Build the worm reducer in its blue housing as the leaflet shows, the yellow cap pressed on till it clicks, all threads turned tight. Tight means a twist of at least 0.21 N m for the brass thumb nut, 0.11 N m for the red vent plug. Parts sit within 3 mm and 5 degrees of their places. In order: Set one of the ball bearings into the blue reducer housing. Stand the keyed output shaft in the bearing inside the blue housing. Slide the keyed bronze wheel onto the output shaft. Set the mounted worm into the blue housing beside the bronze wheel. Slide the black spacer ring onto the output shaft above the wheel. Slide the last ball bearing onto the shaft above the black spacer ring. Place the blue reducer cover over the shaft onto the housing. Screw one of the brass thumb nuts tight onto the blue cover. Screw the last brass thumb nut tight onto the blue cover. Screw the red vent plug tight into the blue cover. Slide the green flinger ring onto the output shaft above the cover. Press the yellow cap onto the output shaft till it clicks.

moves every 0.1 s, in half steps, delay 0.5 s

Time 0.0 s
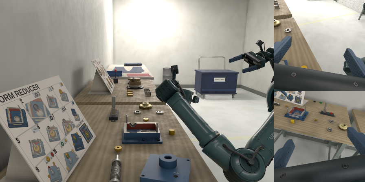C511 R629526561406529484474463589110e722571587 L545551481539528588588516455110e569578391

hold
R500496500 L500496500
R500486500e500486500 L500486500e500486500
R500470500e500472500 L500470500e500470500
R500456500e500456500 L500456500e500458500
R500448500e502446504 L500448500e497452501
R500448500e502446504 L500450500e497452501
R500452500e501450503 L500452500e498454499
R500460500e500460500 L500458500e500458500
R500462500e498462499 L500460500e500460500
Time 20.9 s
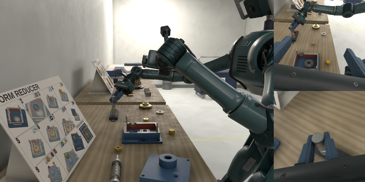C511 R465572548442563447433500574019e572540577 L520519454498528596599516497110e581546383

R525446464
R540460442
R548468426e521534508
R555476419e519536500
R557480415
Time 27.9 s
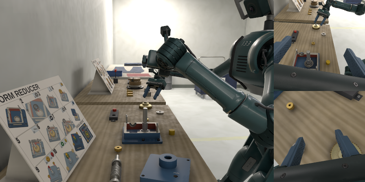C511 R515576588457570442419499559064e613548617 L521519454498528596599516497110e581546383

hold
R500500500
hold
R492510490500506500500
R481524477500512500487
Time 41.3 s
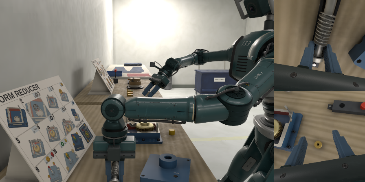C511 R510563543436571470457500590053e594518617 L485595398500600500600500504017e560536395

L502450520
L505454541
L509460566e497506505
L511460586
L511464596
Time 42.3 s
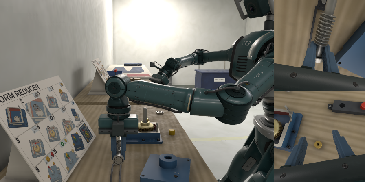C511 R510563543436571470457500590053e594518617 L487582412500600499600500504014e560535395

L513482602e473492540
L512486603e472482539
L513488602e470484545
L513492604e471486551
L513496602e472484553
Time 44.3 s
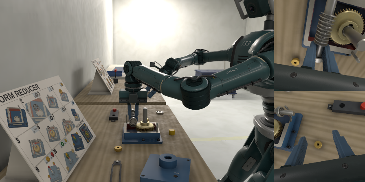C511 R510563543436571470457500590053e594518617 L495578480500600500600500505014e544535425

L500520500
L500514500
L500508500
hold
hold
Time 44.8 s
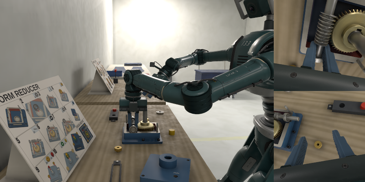C511 R510563543436571470457500590053e594518617 L495587481500600500600500504014e545538425

L500498500
hold
hold
hold
L500500500500500500510
L500500500500500500509
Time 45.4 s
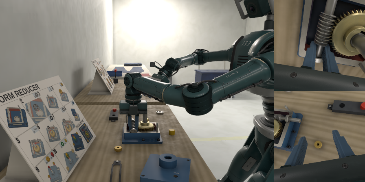C511 R510563543436571470457500590053e594518617 L495589481500600500600500504014e546539425

hold
hold
L500500500
L500488500
L500472500
L500458500
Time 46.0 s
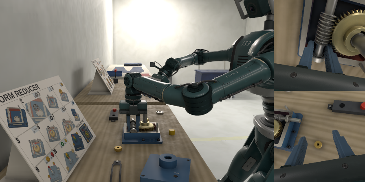C511 R510563543436571470457500590053e594518617 L495589481500600500600500504023e546539425

L500452500
L500438500
L501424498
L500412500e486450496
L500406500e484430492
L500416500e486428492
L500434500e491442495
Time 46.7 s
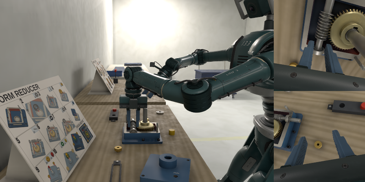C511 R510563543436571470457500590053e594518617 L495582481500600500600500504023e545536425

L500464500e497466498
L500486500e498484499
hold
hold
hold
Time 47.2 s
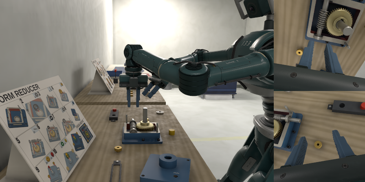C511 R510563543436571470457500590053e594518617 L495560481500600500600500504023e541522423

B501498504
B504494514
B508488526
B512483538
B515478548
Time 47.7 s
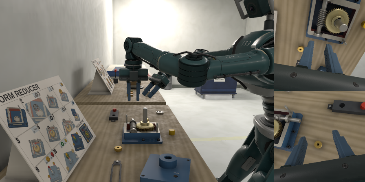C511 R510563543436571470457500590053e594518617 L495555481500600500600500505023e540518423

L500500500 B518474557
B521471565
B523469572
B525467577
B526465580
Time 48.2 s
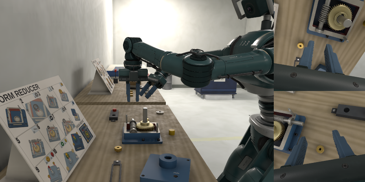C511 R505563539438571465451500587053e584518618 L495555476500600500599500511023e544518421

B527464580
B527464581
B526466578
B524468574
B522471568
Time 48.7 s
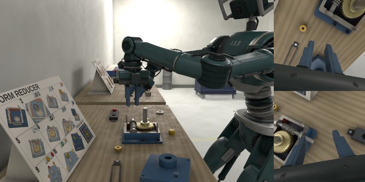C511 R490563522449571452431500573053e547518618 L495555458500600500594500535023e556518417

B519474561
B516477551
B513481541
B509486531
B505492519
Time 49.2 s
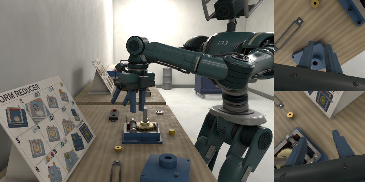C511 R477563499464571439414500550053e505518607 L501555439500600500580500560023e570518416

hold
hold
hold
hold
R496502502
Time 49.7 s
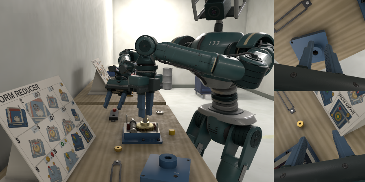C511 R473563483476571434406500534053e482518594 L507555428500600500568500573023e579518418

R479506511500502500500
R458510523497506501500
R434516535497510501500
R419520544496512502500
R411522549496512502500
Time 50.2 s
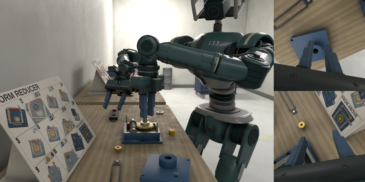C511 R473563481476571433406500533053e481518593 L508555427500600500567500574023e580518418

R411524549496512502500e509502531
R410524548496514502500e507500523
R410526548496514502500e506502518
R410524548496514502500e504504512
R410526548496512502500
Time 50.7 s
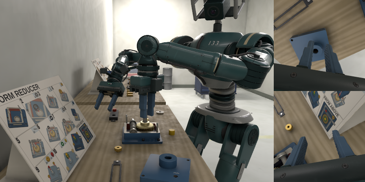C511 R461566488472569434408500539053e482520599 L508555427500600500567500574023e580518418

R411528546496512502500
R412532544496514502500
R413534538496514502500
R418538534496512502500
R437538522
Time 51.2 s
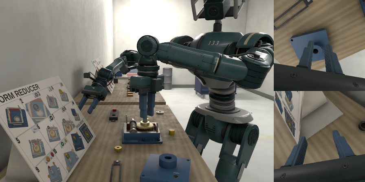C511 R437572500463566435413500549053e484520605 L508555427500600500567500574023e580518418

R457536509
R478522501
R493508500
hold
hold
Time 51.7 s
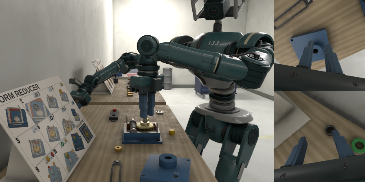C511 R414581511455563437419500559053e484524602 L508555427500600500567500574023e580518418

R492512486500502500500
R483526473502502501486
R480532467
R482528472
R488518481
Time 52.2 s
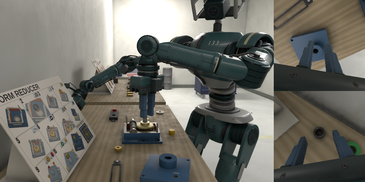C511 R408586512454563437420500559053e484528598 L508555427500600500567500574023e580518418

R494510491
hold
hold
hold
R498498499500500500461
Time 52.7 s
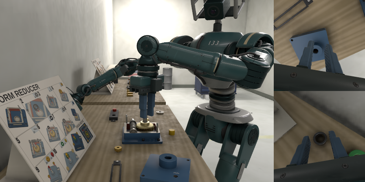C511 R405591506453563438420500560039e483533588 L507555427500600500567500574023e580518418

hold
hold
hold
R503498499
R507488500500498500500
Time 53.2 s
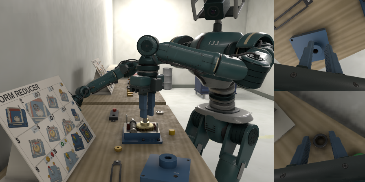C511 R404593505453563438420499560039e484534586 L508555427500600500567500574023e580518418

R517476499500496500500
R542468497500490500500
R570464493498484499500
R589464493498480499500
R599462492500478500500e506466562
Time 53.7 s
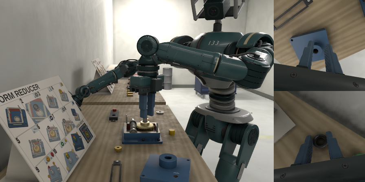C511 R404592505453563438420500560029e483534586 L507555427500600500567500574023e580518418

R601464492500478500500e507468554
R603464493498476499500e508474547
R603466493499476497500
R603466493501478498500
R602466490500478500500
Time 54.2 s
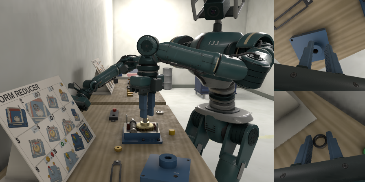C511 R419584504461563433413500550029e483527597 L508555427500600500567500574023e580518418

R603466493500476500500
R603468493500476500500
R603468493501478498500
R603468493499478497500
R603466493498478499500e504484512
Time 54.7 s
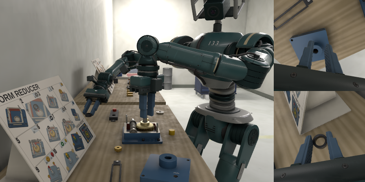C511 R446574502475563427405499532029e486521610 L507555427500600500567500574023e580518418

R603468493500478500500
R600470493500478500500
R600472493500480500500
R595474495500482500500
R576482495
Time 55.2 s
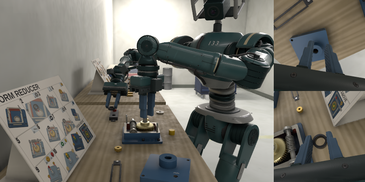C511 R473566501490563423401500513029e488518616 L508555427500600500567500574023e580518418

R551488496
R527496498
hold
hold
hold
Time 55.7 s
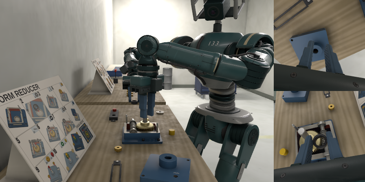C511 R498559500503563422400499495029e488516617 L508555427500600500567500574023e580518418

R507500485
R514500469
R519500458
R518502459
R514508469e487508464
R510516480
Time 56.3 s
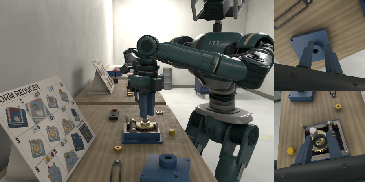C511 R503558499503563422400499495029e488517616 L507555427500600500567500574023e580518418

R506518490
R502522497
R500526500
R500534500
R501542498
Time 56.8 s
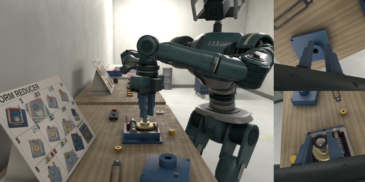C511 R507559491503563423400499495029e484520605 L508555427500600500567500574023e580518418

R501548498
R501548498
R503544499
R501532498e502512497
R501520498
